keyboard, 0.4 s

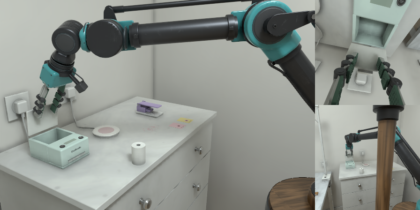R -335 290 822, -42 87 26, -52 0 -85, 47. Camera 439, 0 32 95, 100 -1 0

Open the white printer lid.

> a15 r1 w9
